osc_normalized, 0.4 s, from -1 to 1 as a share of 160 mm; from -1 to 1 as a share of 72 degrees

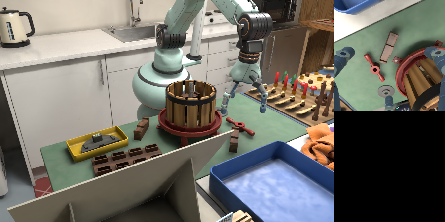R 563 -124 157, -5 -3 -100, -83 -56 5, 130, tips 0 -73 147, 63 37 147, -63 36 147. Base. Camera 1138 -778 576, -74 48 -47, 54 84 -1

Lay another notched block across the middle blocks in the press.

[0.109, 0.099, -0.337, -0.003, 0.001, 0.092, -0.84, 0.000, 0.000, 0.000, 0.000, 0.000, 0.000, 0.000, 0.000, 0.000, 0.000, 0.000, 0.000]
